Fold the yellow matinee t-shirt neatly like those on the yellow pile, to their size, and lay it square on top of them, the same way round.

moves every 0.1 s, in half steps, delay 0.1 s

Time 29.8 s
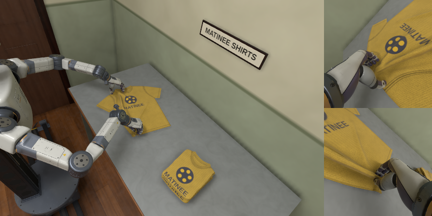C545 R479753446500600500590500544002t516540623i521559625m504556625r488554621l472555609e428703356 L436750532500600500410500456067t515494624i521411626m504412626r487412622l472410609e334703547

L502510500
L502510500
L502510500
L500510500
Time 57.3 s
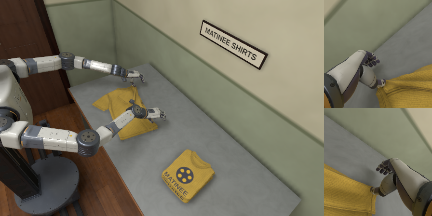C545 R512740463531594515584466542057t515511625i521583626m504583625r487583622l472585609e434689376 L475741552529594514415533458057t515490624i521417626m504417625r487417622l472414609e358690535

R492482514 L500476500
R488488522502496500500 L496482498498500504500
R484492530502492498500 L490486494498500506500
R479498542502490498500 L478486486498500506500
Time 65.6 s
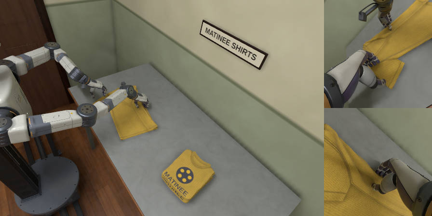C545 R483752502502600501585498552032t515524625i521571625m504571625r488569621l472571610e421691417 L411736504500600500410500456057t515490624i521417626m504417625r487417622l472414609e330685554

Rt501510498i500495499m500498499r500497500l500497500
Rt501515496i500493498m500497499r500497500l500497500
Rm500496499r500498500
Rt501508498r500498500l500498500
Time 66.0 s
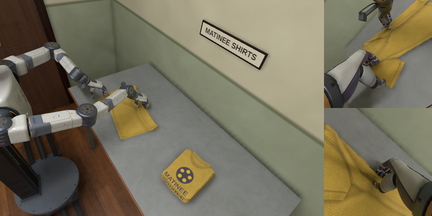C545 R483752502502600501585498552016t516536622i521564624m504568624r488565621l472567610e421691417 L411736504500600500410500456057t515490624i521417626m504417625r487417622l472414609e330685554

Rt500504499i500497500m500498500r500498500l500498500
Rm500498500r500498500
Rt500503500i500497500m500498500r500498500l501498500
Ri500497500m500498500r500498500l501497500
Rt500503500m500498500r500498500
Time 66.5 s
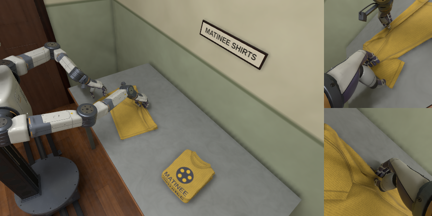C545 R483752502502600501585498552006t516541621i521560624m504564624r488562621l472565610e421691417 L411736504500600500410500456057t515490624i521417626m504417625r487417622l472414609e330685554

Rt500503499i500497499m500497499r500497500l500497500
Rt500504499i500496499m500497500
Rr500498500l500498500
Rm500498500
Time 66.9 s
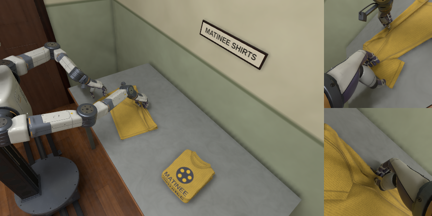C545 R483752502502600501585498552003t516542621i521559624m504561624r488559621l473561610e421691417 L411736504500600500410500456057t515490624i521417626m504417625r487417622l472414609e330685554

Rt500504498i500496499m500498499r500498500l500498500
Rt500505498m500498499
hold
Rt500505499
Ri499496499
hold
Ri499495499m500498500r500499500l500499500
hold
Rt501506498m500497500
Ri500494498r500499500l500499500
hold
R500496500m500497499r500498500
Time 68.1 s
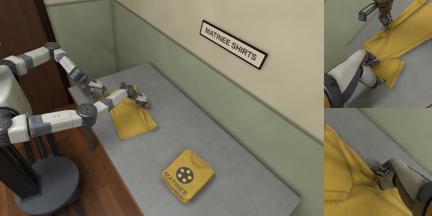C545 R483752502502600501585498552001t516543622i521559625m504559625r488556622l472558610e421691417 L411736504500600500410500456057t515490624i521417626m504417625r487417622l472414609e330685554

R502492500
R504486502l500499500
R504482502502500498500i500494498
R506480504504500496500
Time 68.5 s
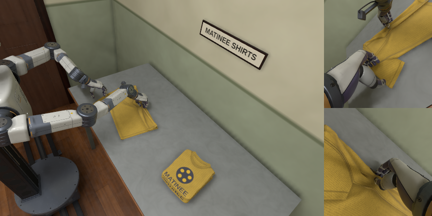C545 R484750502502600501585498552001t516543622i521558625m504558624r488555622l472557610e421690417 L411736504500600500410500456057t515490624i521417626m504417625r487417622l472414609e330685554

R510480504504500494500
R512482506504500494500t500507497
R514486506504500494500
R514492506504498492500
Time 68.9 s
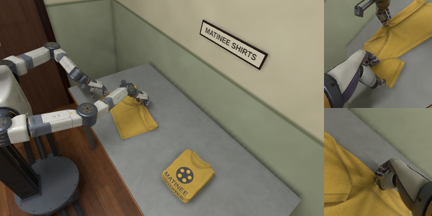C545 R486746503506600504585493552000t516543622i521558625m504558624r488555622l472557610e422689417 L411736504500600500410500456057t515490624i521417626m504417625r487417622l472414609e330685554

R514494506504496492500t500507498
R516500506504498492500
R516506508506500492500
R514510508506500490500
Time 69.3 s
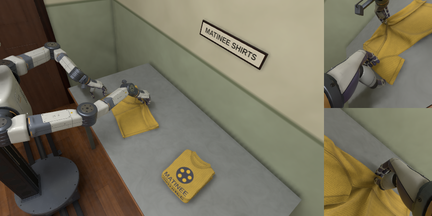C545 R489745505511599507584487553000t516543622i521558625m504558624r488555622l472557610e421690418 L411736504500600500410500456057t515490624i521417626m504417625r487417622l472414609e330685553

R512508506506500490500i499493498
R510506504r500499500
hold
Rt501507497i500493498m500498499l500499500
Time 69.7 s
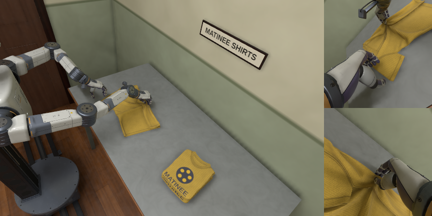C545 R492747506516598510583481553000t516543622i520558625m504558624r488554622l472557610e420691419 L411736504500600500410500456057t515490624i521417626m504417625r487417622l472414609e330685553

hold
hold
hold
R500506500
R502512500
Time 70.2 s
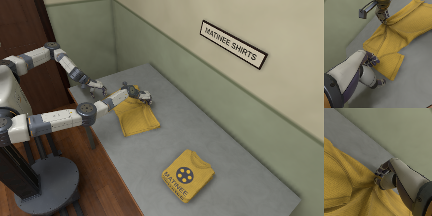C545 R492747506516598510583481552000t516543622i521558625m504558624r488554622l472556610e420691419 L411736504500600500410500456057t515490624i521417626m504417625r487417622l472414609e330685553

R502516500
R502516502
R502514502
R502510500
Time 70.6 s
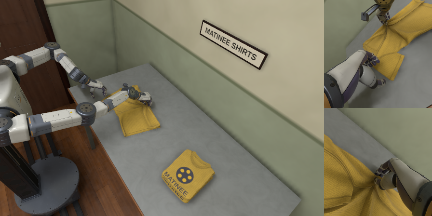C545 R492750506516598510583481553000t516543622i521558625m504558624r488554622l472556610e418693421 L411736504500600500410500456057t515490624i521417626m504417625r487417622l472414609e330685553

R502504500502498498500
R504500502502498496500t500507498
R506498502502498496500t500503499i500496499m500499500r500502500l500502500
R504498502502498496500t499494501i500501500m500503501r500507500l500506500
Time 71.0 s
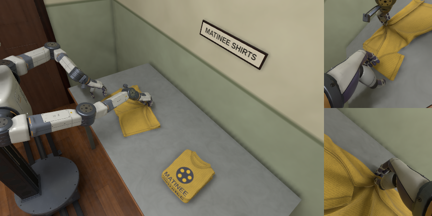C545 R493751506518598512582479553001t516543622i521558625m504558624r488554622l472556610e418693421 L411736504500600500410500456057t515490624i521417626m504417625r487417622l472414609e330685553

R504498502504496494500t499488502i500505500m500505501r500509500l500508500
R506498502t499487502i500506500m500506501r500508500l500509500
R506500502502498496500t500489501i500508500m500506500r500507500l500508500e500494502
R504498504504498496500m500505500r500505500l500506500
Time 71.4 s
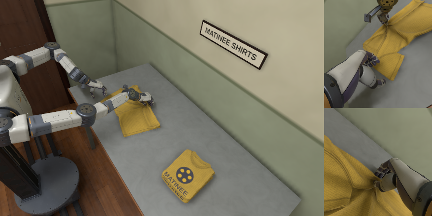C545 R494750507521597514580475554019t515530624i521564625m504564625r488564622l472566610e419693420 L411736504500600500410500456057t515490624i521417626m504417625r487417622l472414609e330685554

R506498502504498494500t500494500i500505500m500505500r500506500l500506500
R506498500504498496500t500495500i500505500m500505500r500505500l500505500
R504498502502496496500t500494500i500505500m500505500r500506500l500505500
R506498502502496496500t500495500i500505500m500505500r500505500l500505500
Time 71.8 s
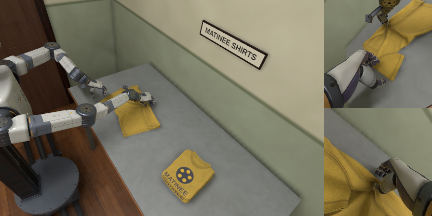C545 R495750507524596517578471555032t515523624i521570625m504570625r487571622l472573610e419693419 L411736504500600500410500456057t515490624i521417626m504417625r487417622l472414609e330685554

R504498504504498496500t500495500i500505500m500505500r500505500l500505500
R504498502504498496500t500495500i500505500m500505500r500505500l500505500
R506498502504498496500t500495500i500505500m500505500r500505500l500505500
R506498502502496496500t500495500i500505500m500505500r500505500l500505500
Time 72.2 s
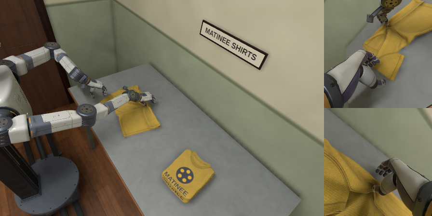C545 R496749508526595520576467556044t515518624i521577625m504577625r487577622l472579610e419694418 L411736504500600500410500456057t515490624i521417626m504417625r487417622l472414609e330685554

R506498502502496496500t500495500i500505500m500505500r500505500l500505500
R506496502504498496500t500496500
R504492500
R500484500t500498500
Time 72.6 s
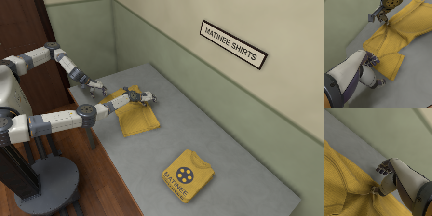C545 R497748509528594522574465557054t515513624i521581625m503581625r487582622l472584610e420694418 L411736504500600500410500456057t515490624i521417626m504417625r487417622l472414609e330685554

R500478500498502500500
R500474500i500501500m501501500r500501500l500501500
R500472502500502500500
R500472500500502500500t500499500m500501500
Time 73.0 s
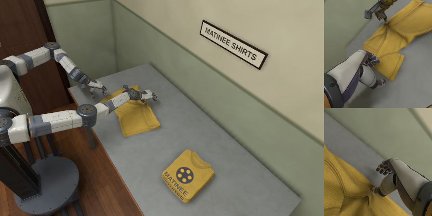C545 R497743509528594521575465556055t515512624i521582625m504582625r487583622l472585610e421691416 L411736504500600500410500456057t515490624i521417626m504417625r487417622l472414609e330685554

R500474500500502502500
R500476500498504502500
R500482496498504504500
R496486492496504504500
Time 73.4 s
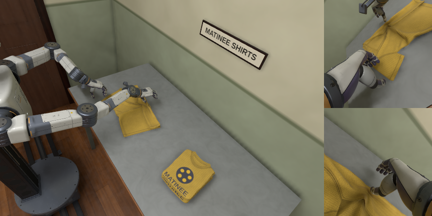C545 R497739508527594519577467554056t515511624i521582625m504582625r487583622l472585610e422688416 L411736504500600500410500456057t515490624i521417626m504417625r487417622l472414609e330685554

R492486480496504506500
R484486468496504508500
R481486452496506508500
R475488440494506508500e533482422
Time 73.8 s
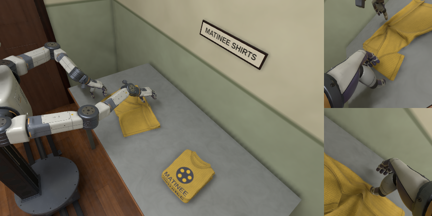C545 R494736502523596516580472552056t515511624i521582625m504582625r487583622l472585610e427686407 L411736504500600500410500456057t515490624i521417626m504417625r487417622l472414609e329685554

R469490428494506510500e533480416
R463490419494506510500e529482408
R461492415494504510500e523486408
R461494413494504510500e517488412
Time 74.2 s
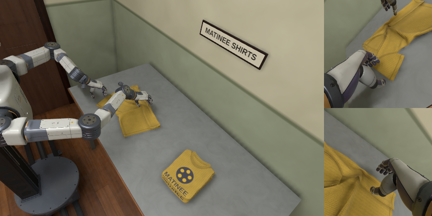C545 R487734486519598511584478550056t515511624i521582625m504582625r487583622l472585610e433683388 L411736504500600500410500456057t515490624i521417626m504417625r487417622l472414609e329685554

R463494413494506510500e511488416
R463496417494506510500e505488418
R465496425494504510500
R469498434494504510500
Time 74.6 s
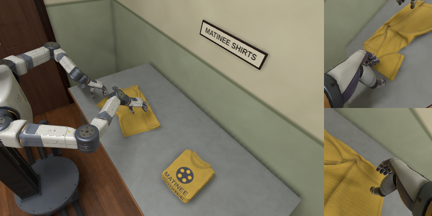C545 R479732468513599507587485547056t515511624i521582625m504582625r487583622l472585610e435680371 L411736504500600500410500456057t515490624i521417626m504417625r487417622l472414609e329685553

R475500444496504510500
R479502454496504508500
R483502460496502508500
R483502464496502508500
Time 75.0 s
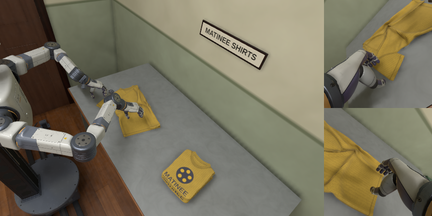C545 R474733458508600504589491545056t515511624i521582625m504582625r487583622l472585610e434680362 L411736504500600500410500456057t515490624i521417626m504417625r487417622l472414609e329685553

R485504466496502506500
R484504470498502506500
R486506470498502506500
R488506474498502504500e496494478
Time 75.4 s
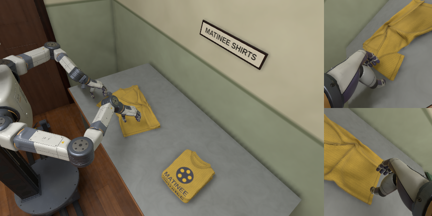C545 R470733451503600502590496544056t515511624i521582625m504582625r487583622l472585610e433680356 L411736504500600500410500456057t515490624i521417626m504417625r487417622l472414609e329685553

R490506478496502504500e498492486
R492504482
R492506484498500504500
R494506486498500504500
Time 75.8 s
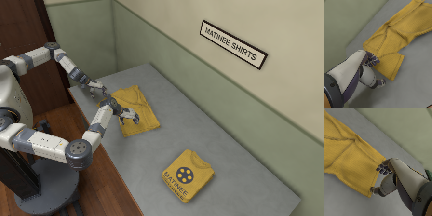C545 R468735447501600500590499543056t515511624i521582625m504582625r487583622l472585610e433679353 L411736504500600500410500456057t515490624i521417626m504417625r487417622l472414609e330685554

hold
hold
hold
R498508498500502500500 L502508500
R496514496t500502500i500499500r500499500l501499500 L506514498t500499500l500501500
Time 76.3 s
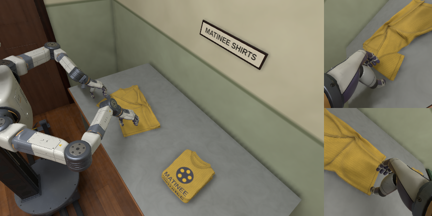C545 R468735446500600500590500543056t515511624i521582625m504582625r487583622l472585610e432679353 L411737504500600500410500456057t515490624i521417626m504417625r487417622l472414609e330685553

R496522496t500501500m500499500 L510518498e508504496
R498524496t500501500r500498500l500498500 L512520498500498500500i500501500r500501500e512504494
R496526494500502500500t500506500i500497500m500498500 L512524498e512506494
R496526494t500503500m500497500r500497500l500497500 L510526498t500498500
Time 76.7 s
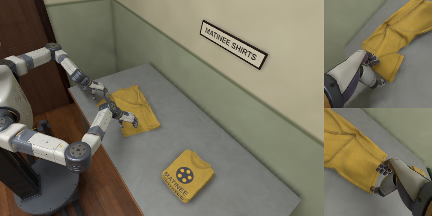C545 R467740445500600500591500542053t515513624i521581625m504582625r487581622l472583610e432681352 L413741504500600500411500455056t515489624i521418626m504417625r487417622l472415609e332686552

R496528494500502500500t500505500m500498500 L508524498500498500500t500499500m500501500
R498528496500504500500t500501500i500498500m500497500r500497500l500498500 L508524498m500500501l500501500
R498526498t500504500i500498500m500499500 L508524498i500501500m500501500
R498524498500502500500t500499500i500500501r500499500 L504522498
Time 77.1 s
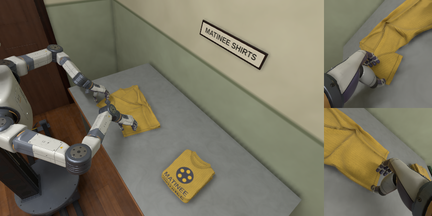C545 R466746444500600500592500540046t515517624i521578625m504578625r487578622l472581610e432684352 L415746503500600500411500454055t515488624i521418626m504418626r487418622l472416609e333689551

R500522498t500499500i500499500m500499500 L502522500
R500520500 L500520502500498500500
R500520502 L500518500
R500518500 L500516500
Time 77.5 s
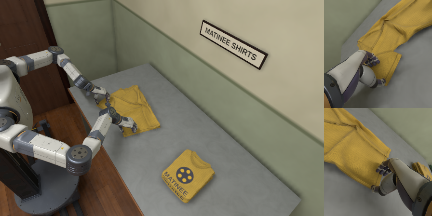C545 R466750444500600500592500540046t515516624i521577625m504578625r487578622l472581610e431686352 L415750503500600500411500454054t515488624i521419626m504418625r487418622l472416609e334691551

R500514500 L500514500
R500512500 L500512500
R500508500 L500510500
R500506500 L500508500
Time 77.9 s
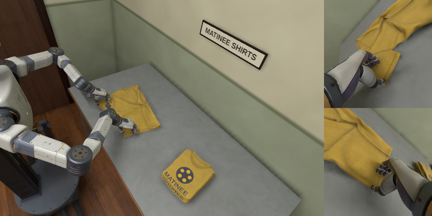C545 R466753444500600500592500540046t515516624i521577625m504577625r487578622l472581610e431688353 L415753503500600500411500454054t515488624i521419626m504419625r487418622l472416609e334693550

R500506500i500501500
hold
hold
Rt500501500r500496500l500496500 Lr500504500l500503500
Rt500506499i500497500m500499500r500494500l500494500 Lt501494500i500503500m500501500r500506500l500506500
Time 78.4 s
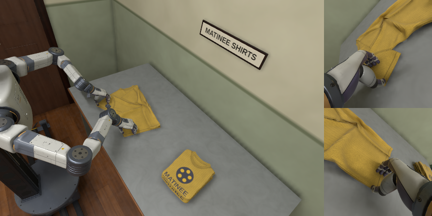C545 R466753444501600500592499540046t515516624i521577625m504577625r487577622l472580610e431688353 L415753503500600500411500454054t515488624i521419626m504418625r487418622l472417609e334693550

Rt501512499i500494500m500497500 Lt501488499i500506499m500503500
Rt501515498i500492499m500496499l500496500 Lt501485498i500508499m500504499r500503500
Rt501512498i500493499m500495499r500497500l500497500 Lt501486498i500508499m500505499r500504500l500503500
R500504500i500494499m500495499r500496500l500495500 L502504502t500491499i500507500m500505500r500505500l500504500
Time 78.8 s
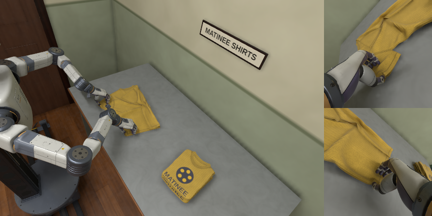C545 R467753444501600500592500540027t516530623i521570624m504573624r487572622l472573610e431688353 L415753503500600500411500454035t516474623i521426625m504422624r487424622l472423609e334693550

R502504500r500495500l500495500 L504504502t500495499m500505500r500505500l500505500
R504502502t499499501i500498500m500497501r500496500e502494504 L504504502t500497500i500505500m500505501r500505500l500505500
R504502502t499500501i500498500r500497500l500498500e502494504 L504504502m500504500r500505500l500505500
R504502502t500504500i500497500m500497501r500498500l500498500e502496504 L504504502t500501501r500504500
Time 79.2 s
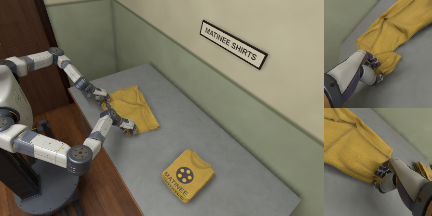C545 R467753444500600500592500540021t516532623i521566624m504569624r488567622l472569610e432687353 L416753504501600500411501454024t516469622i521431625m504428625r487431622l472429609e334693550

R504502502t500506499i500496500m500497500r500497500l500497500 L502504502t500499500i500503500m500503500r500504500l500503500
R504504502t500506499i500496500m500497500r500497500l501497500 L504504502t500498500i500503500l500503500
R504504502t500504499i500496500m500497500r500497500l501496499 L504504502t500496499m500503500r500502500
R504502502t500503499i500496500m500497500r500497500 L504504502t500493499i500505499m500503500r500502500l500503500
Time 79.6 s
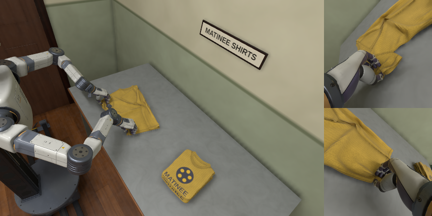C545 R468753444500600500592500540011t516538622i521562624m504565624r488563622l473565609e432687354 L417753504500600500411501454020t516468623i521434625m504432624r487435622l472433609e334693550

R504502502t500503499m500497500r500497500l500497500 L504504502t500493498i500505499m500503500r500502500
Rt500504499i500496499m500497500r500497500l500498500 L504502502t500494499m500503500r500502500l500502500
R504502502l500498500 L504502502t500496499i500504500m500503500r500503500l500502500
R504502502t500504499i500497499m500498500r500498500l500498500 L504502502t500497500i500503500l500502500
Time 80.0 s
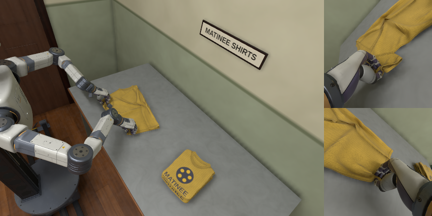C545 R469753445500600500592500540005t516540621i521559624m504561624r488560622l473562609e432687354 L418753504500600500411500454008t516461621i521439624m504436624r487437622l472435609e334693550

R504502502m500498500l500498500 L504502502t500497500i500503500m500502500r500503500l500503500
R504502500t501504499i500497500r500499500 L504502502t500497499i500503499m500502500
R506502502r500499500 L504502502t500496499i500503499m500503500r500503500l500503500
Rt501505499m500499500r500499500l500499500 L506502502i500503499
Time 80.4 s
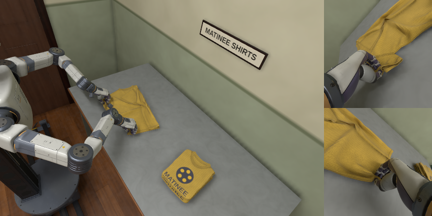C545 R469753445500600500592500540003t516541621i521558624m504560624r488558621l473560609e432687354 L418753505500600500411500454004t516459621i521442624m504439624r487440622l472438609e335693550

R506502502i500497499m500498500r500498500l500498500 L506502502
Ri500496499 L506502504t500496499i500503500m500501500r500501500l500501500
R506502502t500506498m500498500r500498500l500498500 Lm500501500r500501500l500501500
L506502504i500504499l500502500
